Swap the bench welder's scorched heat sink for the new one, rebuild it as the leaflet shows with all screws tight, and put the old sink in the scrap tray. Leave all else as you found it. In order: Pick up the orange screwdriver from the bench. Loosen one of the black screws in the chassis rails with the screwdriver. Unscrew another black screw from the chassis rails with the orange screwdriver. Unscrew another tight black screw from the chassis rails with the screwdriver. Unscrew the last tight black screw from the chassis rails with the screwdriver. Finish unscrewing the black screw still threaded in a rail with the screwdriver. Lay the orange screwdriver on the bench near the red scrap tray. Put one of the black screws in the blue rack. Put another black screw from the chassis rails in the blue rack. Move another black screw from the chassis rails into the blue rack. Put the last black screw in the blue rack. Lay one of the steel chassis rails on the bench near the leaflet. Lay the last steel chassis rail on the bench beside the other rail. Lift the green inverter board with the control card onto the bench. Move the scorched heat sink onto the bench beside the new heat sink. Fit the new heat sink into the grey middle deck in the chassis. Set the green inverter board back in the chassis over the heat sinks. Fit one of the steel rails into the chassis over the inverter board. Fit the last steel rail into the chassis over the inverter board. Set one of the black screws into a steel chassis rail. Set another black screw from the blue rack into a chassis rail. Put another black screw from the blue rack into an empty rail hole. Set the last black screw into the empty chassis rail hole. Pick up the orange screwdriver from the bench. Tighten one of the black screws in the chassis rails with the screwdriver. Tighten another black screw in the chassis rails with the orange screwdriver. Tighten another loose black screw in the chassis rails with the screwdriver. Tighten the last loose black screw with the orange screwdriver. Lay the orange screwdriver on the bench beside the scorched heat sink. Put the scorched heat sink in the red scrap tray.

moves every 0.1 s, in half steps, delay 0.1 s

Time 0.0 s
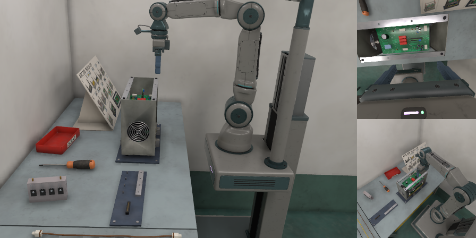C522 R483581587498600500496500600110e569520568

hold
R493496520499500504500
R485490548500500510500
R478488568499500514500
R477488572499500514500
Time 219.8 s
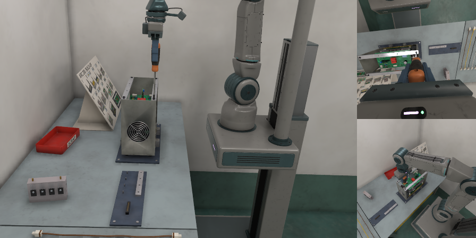C522 R482560537502600500504500400031e565495566

hold
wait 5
R498496499
R498490499
R500484500
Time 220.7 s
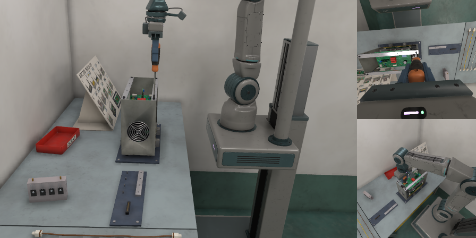C522 R482559537502600500505500400031e565495566

R502482501
R502484501
R500486500500508500500
R500492500500542500500
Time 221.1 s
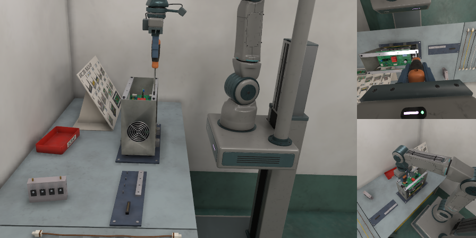C522 R482556537502600500504500400031e565495566

R502498501501580498500
R502500501500598500500
R500500500500600500500
R500498500500600500500
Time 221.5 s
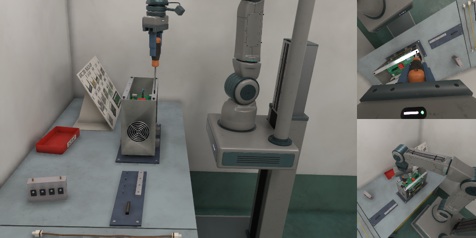C522 R482555537501600499447500415031e566495566

R500498500500600500500
R500500500500600500500
R502500501500602500500
R500500500500602500500
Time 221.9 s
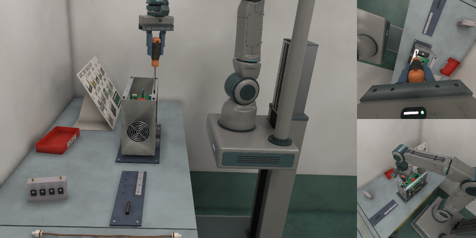C522 R483555537500600498401500484031e566495566

R500500500500600500500
R500500500500600500500
R500498500500600500500
R500498500498600499500
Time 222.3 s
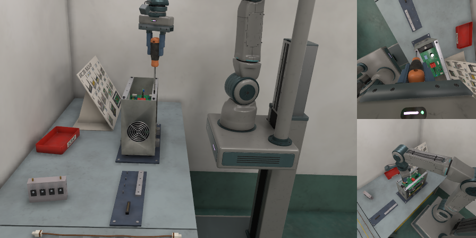C522 R483555537499600499412500548031e566495566

R500498500498602499500
R500498500500602500500
R498500499500600500500
R500500500500600500500
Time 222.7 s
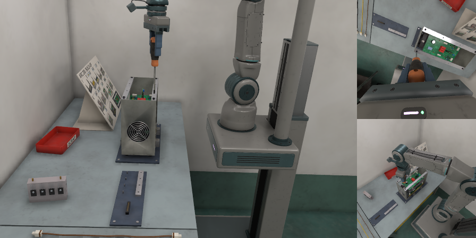C522 R483555536498600499470500595031e565495565

R500500500500602500500
R500500500500602500500
R500500500500600500500
R500500500500600500500
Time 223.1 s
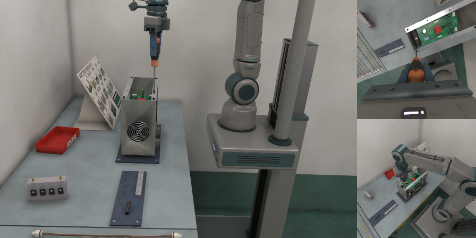C522 R483555536498600501544500590031e565495565

R500498500500602500500
R500498500500602500500
R500498500500600500500
R500498500500600500500
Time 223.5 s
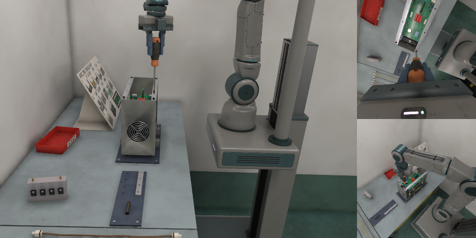C522 R482555536500600502594500534031e565495565

R499498504500596500500
R497500520500574500500
R496500536500552500500
R498498550500542500500
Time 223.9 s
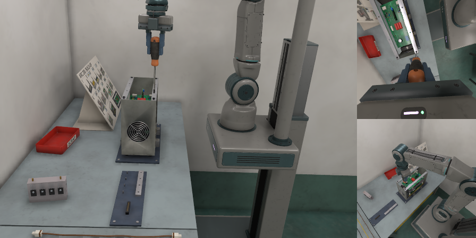C522 R482555539501600502596499473031e566495565

R500498557502538501500
R499500566502538501500
R498502570500538500500
R496502576500538500500
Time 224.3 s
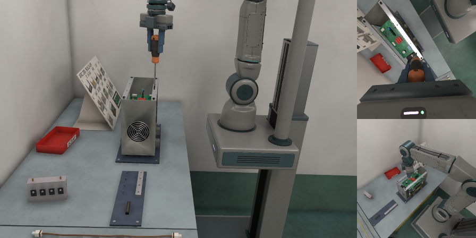C522 R481555552501600502584500446031e569495566

R497500579500538500500
R498500580500538500500
R497502582500536500500
R497500582502536501500
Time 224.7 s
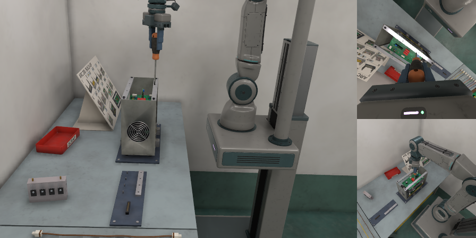C522 R481555569502600501565500424031e569495567

R497498582503538500500
R498500580501538498500
R498502580500538500500
R496502576500538500500
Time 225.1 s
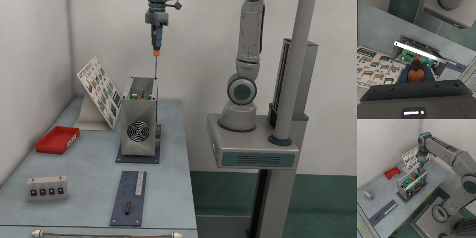C522 R480556587502600501541500409031e566495569

R497502572500538500500
R496502566500538500500
R498500560502538501500
R499500552502538501500
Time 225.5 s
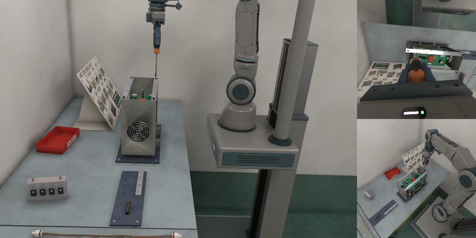C522 R479556603502600500513499401031e561495571

R500500540500534500500
R501504523500522500500
R501508508
R500510500
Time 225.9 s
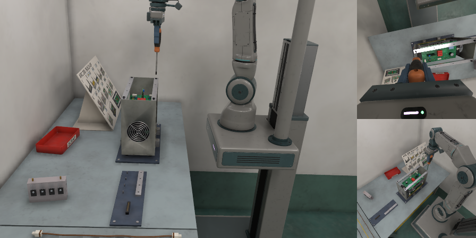C522 R479557610502600500492500400031e559496572

R501510498
hold
hold
hold
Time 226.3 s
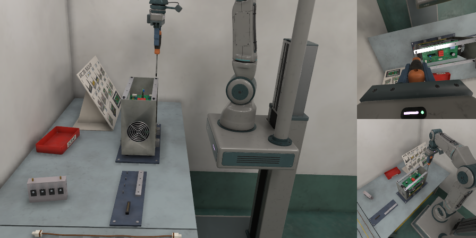C522 R480558610502600500492500400031e559496572

hold
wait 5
R499506502
R499512502
R499510502
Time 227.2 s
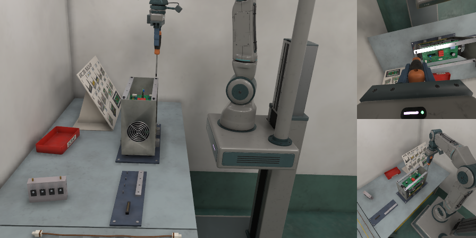C522 R479560610502600500492500400031e559496572

R500508500
R500506500
R500506500500498500500
R500506500500484500500
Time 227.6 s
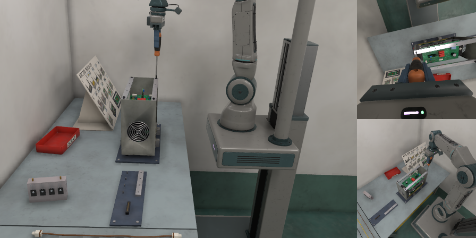C522 R479561610502600500494500400031e559496572

R500506500500470500500
R500504500500464500500
R500504500500458500500
R500504500500436500500
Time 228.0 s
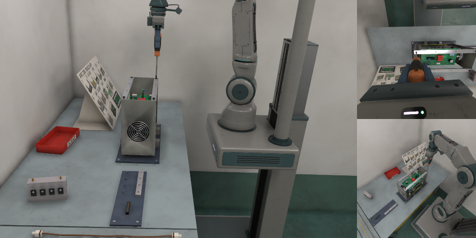C522 R480561610502600501525500403031e559496572

R498504499500412500500
R500502500500402500500
R500502500500400500500
R500502500500398500500
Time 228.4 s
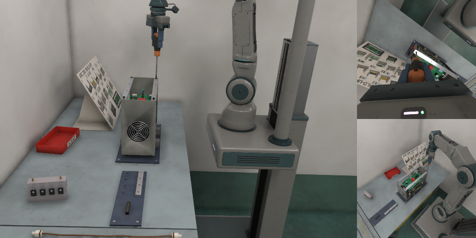C522 R480561610501600502577500436031e559496572

R499504502500398500500
R499504502500398500500
R499504502500398500500
R499504502500398500500
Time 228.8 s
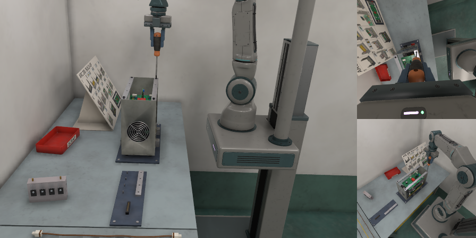C522 R480561610500600502600500507031e559496572

R499504502500398500500
R499504502500398500500
R499504502500400500500
R499504502500400500500
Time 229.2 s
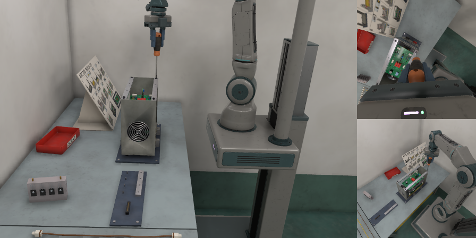C522 R480561610499600501568500574031e559496572

R500504500500398500500
R498504499500398500500
R498504499500398500500
R497504500500398500500
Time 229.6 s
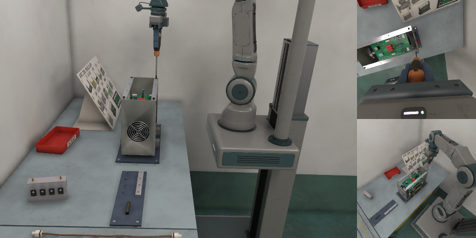C522 R480561610498600500498500600031e559496572

R499504502500398500500
R498504499500398500500
R498504499500398500500
R498504499500398500500
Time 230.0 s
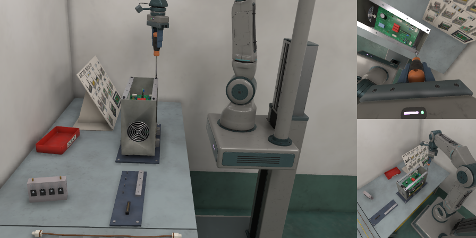C522 R480561611499600499430500571031e559496572

R500506500499398502500
R501506498499398502500
R500506497500406500500
R498506499500440500500
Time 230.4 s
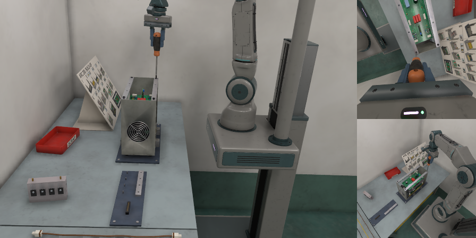C522 R480561611500600498400500505031e559496572

hold
R500506500
hold
hold
R498500499
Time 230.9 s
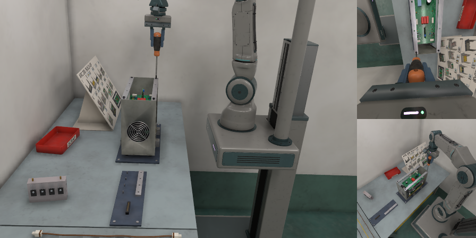C522 R480561611500600498400500496031e559496572

R498494499
R501488498
R501486498500506500500
R500492500500540500500
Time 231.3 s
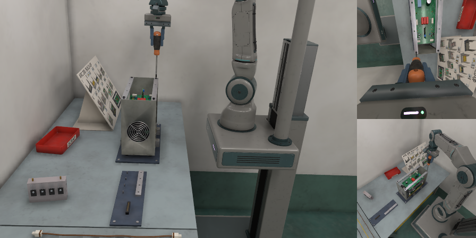C522 R480559610500600498400500498031e559496572

R499498502500578500500
R499500502500596500500
R500498500500598500500
R500498500500598500500
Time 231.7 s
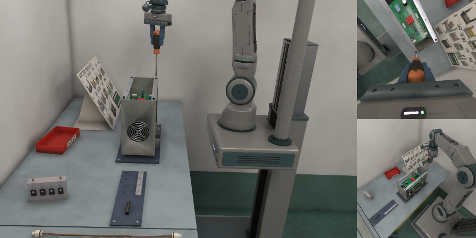C522 R480559610498600498419500559031e559496572

R500498500500598500500
R499500502500598500500
R499500502500598500500
R502500501498598499500
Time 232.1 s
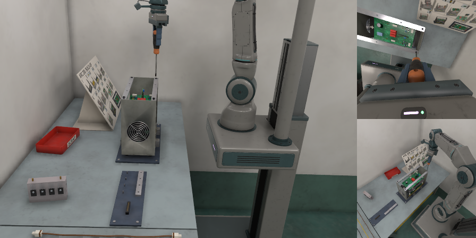C522 R480558610498600500489500599031e559496572

R503500500498598499500
R503500500500598500500
R501500498500598500500
R503500500500600500500
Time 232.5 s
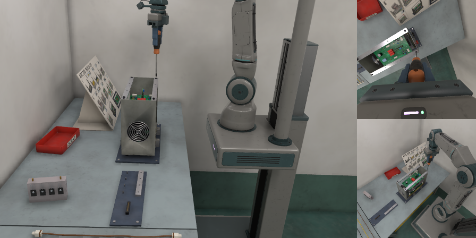C522 R480558610499600501559500580031e559496572

R502500501500600500500
R502500501500598500500
R500500500500598500500
R498500499500598500500
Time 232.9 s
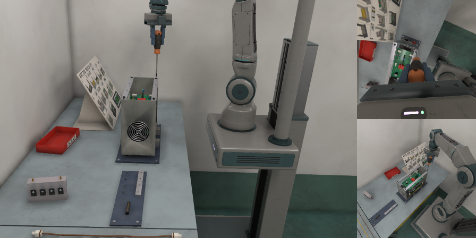C522 R480559610500600502596500528031e559496572

R498498499500598500500
R501498498500598500500
R501498498500598500500
R500500497500598500500
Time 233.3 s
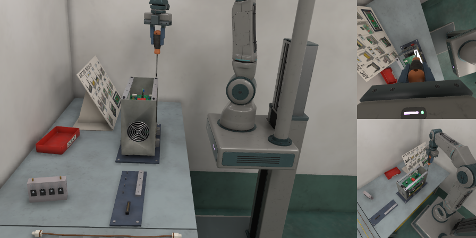C522 R480558610501600501590500456031e559496572

R498500499500598500500
R500498500500598500500
R500498500502600501500
R498498499502600501500
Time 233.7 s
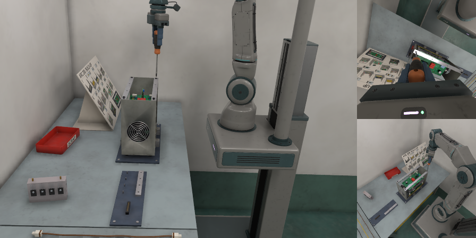C522 R480558610502600501536500407031e559496572

R497498500500592500500
R497500500500556500500
R500500500500520500500
hold
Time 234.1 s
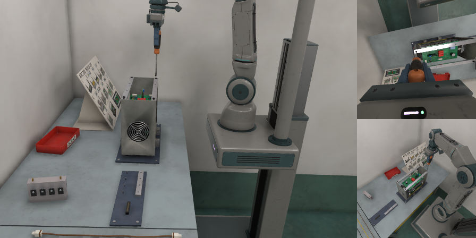C522 R479558610502600500492500400031e559496572

hold
hold
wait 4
R500504500
R500508500
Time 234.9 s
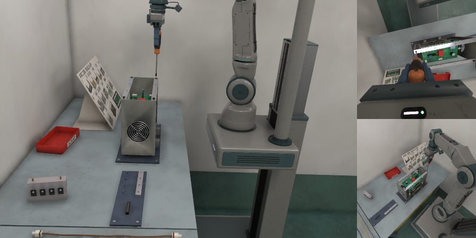C522 R479559610502600500492500400031e559496572

R502510501
R503508500
R501506498
R500504500500498500500
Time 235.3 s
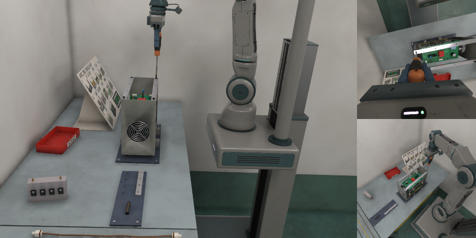C522 R480560610502600500492500400031e559496572

R500504500498484499500
R500504500498470499500
R500504500498464499500
R501504498500460500500
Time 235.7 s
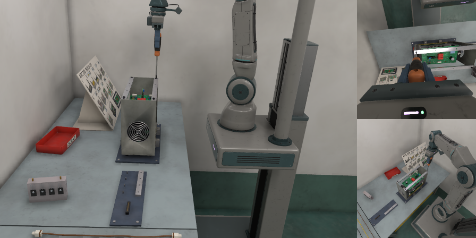C522 R480561610502600500514500401031e559496572

R501504498500438500500
R500504500498412499500
R499504502498400499500
R500504500498398499500
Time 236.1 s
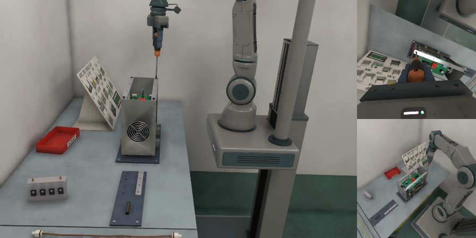C522 R480561610501600501564500423031e559496572

R502502501500398500500
R502502501500398500500
R502502501500398500500
R502504501501400498500
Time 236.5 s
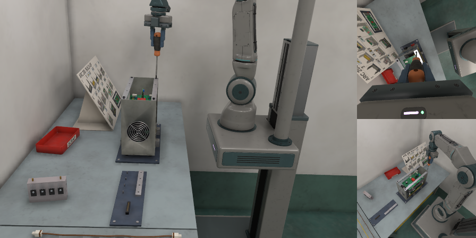C522 R480561610500600502599501489031e560496572

R500502500501400498500
R499502502501398498500
R499502502500398497500
R500504503500400500500
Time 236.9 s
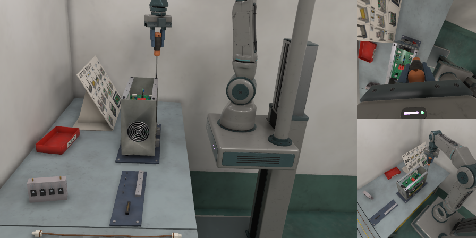C522 R480561610499600502580500560031e559496572

R499504502500400500500
R499504502500398500500
R496504502501398498500
R499504502500400500500
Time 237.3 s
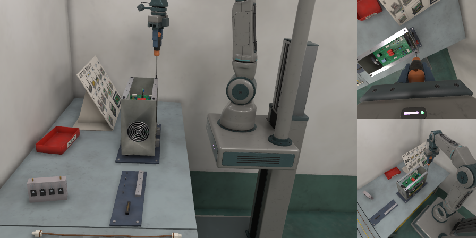C522 R480561610498600500507500600031e559496572

R499504502500400500500
R498504499502400501500
R498504499502398501500
R498506499500398500500
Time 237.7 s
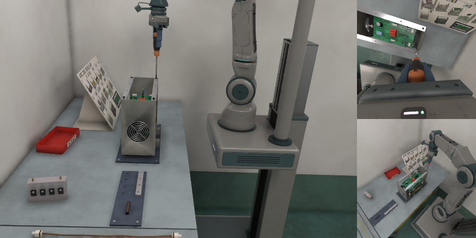C522 R480561611498600499436500577031e559496572

R498506499500400500500
R497506498500400500500
R497504498500398500500
R498504499500406500500
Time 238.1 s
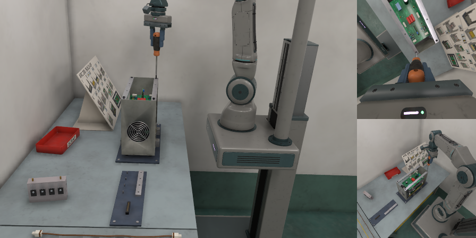C522 R480560611500600498401500513031e559496572

R498504499500442500500
R498504499499478502500
hold
hold
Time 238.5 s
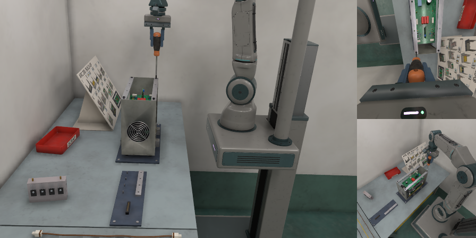C522 R480560611500600498400500495031e559496572

R498498499
R498492499
R499486502
R499486502500508500500
R500492503500542500500
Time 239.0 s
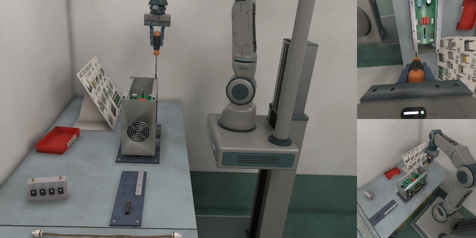C522 R480558611500600498400500498031e559496572

R500498500500578500500
R503498500500594500500
R501498498500598500500
R500500500500598500500
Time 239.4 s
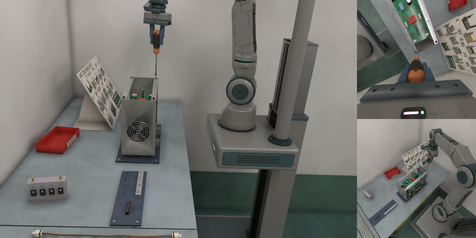C522 R480558611499600498414500551031e559496572

R500502500500598500500
R500502500500598500500
R500500500500598500500
R502500501498598499500
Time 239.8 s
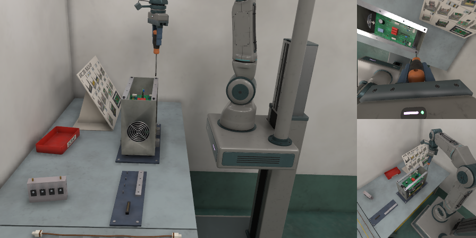C522 R480558610498600500471499596031e559496572

R502500501498598499500
R502500501500598500500
R503500500500600500500
R503498500500600500500
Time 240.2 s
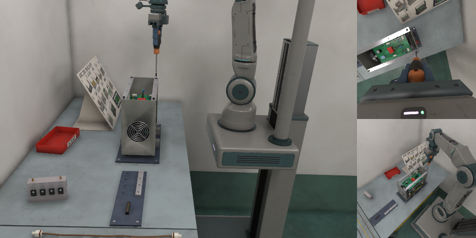C522 R480558610498600501543500590031e559496572

R502498501500598500500
R500498500500598500500
R500500500500598500500
R500500500500598500500
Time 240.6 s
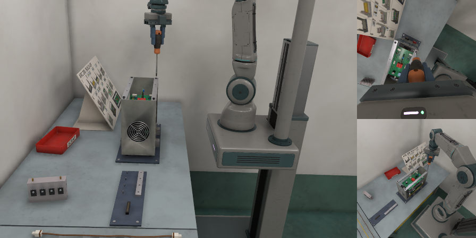C522 R480558610500600502593500537031e559496572

R501500498500598500500
R500500497500598500500
R498500496502598501500
R498500499502598501500
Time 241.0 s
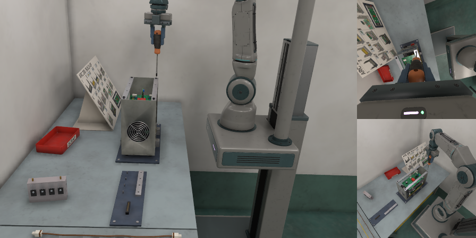C522 R480558610501600502593500464031e559496572

R500498500500598500500
R500498500500600500500
R500500500500600500500
R500500500500598500500
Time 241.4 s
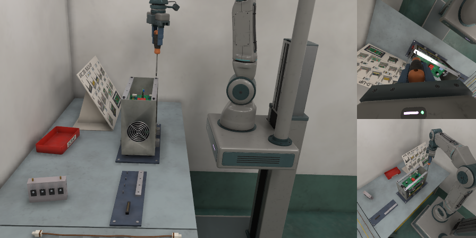C522 R480558610502600501535500407031e559496572

R500500500500590500500
R500500500500556500500
R500500500500520500500
R500498500500504500500
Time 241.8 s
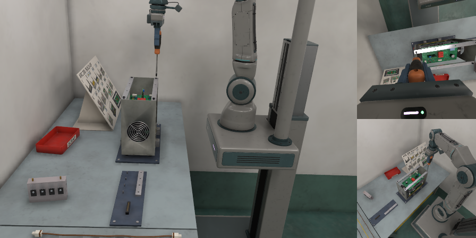C522 R480558610502600500493500400031e559496572

hold
hold
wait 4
R497504500
R497510500
